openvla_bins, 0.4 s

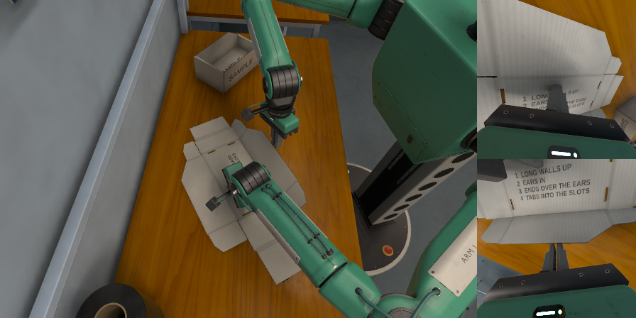R 111 -49 865, 4 63 77, -55 -63 55, 4. L -21 83 865, -23 16 96, -38 -92 6, 0. Base. Camera 789, 3 -54 -84

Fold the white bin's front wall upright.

77 130 128 129 140 141 0 128 128 128 128 128 128 0 128 128 128
